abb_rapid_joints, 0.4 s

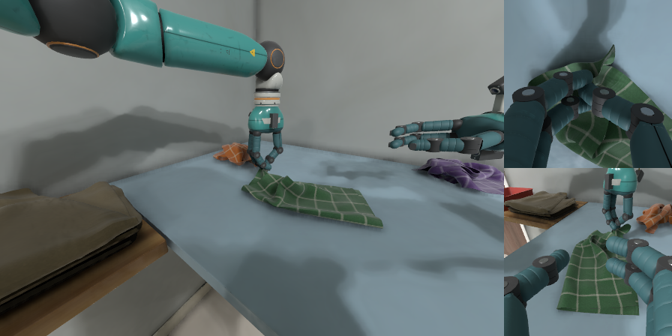R joints 52 61 -26 76 145 -76 2, 528 -205 106, 0 99 -17, 100 0 -1, 35, tips 0 -27 145, 12 25 147, -12 25 147. L joints 101 31 -72 59 -96 86 -7, 608 53 14, 0 -1 -100, 55 -83 1, 0, tips 0 0 141, 12 -4 146, -12 4 142. Torso joints 423. Base. Head 10 22. Camera 193 16 173, 91 16 -38, 17 -98 0
T_ROB_R: MoveAbsJ [51.8,60.7,-25.8,75.5,144.8,-76.1,1.9], vmax, fine, tool0;
T_ROB_R: g_MoveTo 34.8;
T_ROB_R: Set_thumb [0.0,-26.7,145.1];
T_ROB_R: Set_index [11.5,25.2,146.6];
T_ROB_R: Set_middle [-11.5,25.2,146.6];
T_ROB_L: MoveAbsJ [100.6,30.8,-71.5,59.4,-95.7,86.1,-6.8], vmax, fine, tool0;
T_ROB_L: g_MoveTo 0.0;
T_ROB_L: Set_thumb [0.0,-0.5,141.4];
T_ROB_L: Set_index [11.5,-3.8,146.1];
T_ROB_L: Set_middle [-11.5,3.7,141.8];
Set_torso [423.0];
Set_base [0.0,0.0,0.0];
Set_head [10.0,22.0];

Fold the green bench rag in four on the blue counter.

T_ROB_R: g_MoveTo 35.4;
T_ROB_R: Set_thumb [0.0,-27.0,145.2];
T_ROB_R: Set_index [11.5,25.7,146.5];
T_ROB_R: Set_middle [-11.5,25.7,146.4];
T_ROB_L: MoveAbsJ [101.3,31.2,-71.2,59.8,-95.3,86.9,-6.7], vmax, fine, tool0;
T_ROB_L: Set_thumb [0.0,-19.2,128.7];
T_ROB_L: Set_index [11.5,17.2,134.6];
T_ROB_L: Set_middle [-11.5,14.8,134.7];
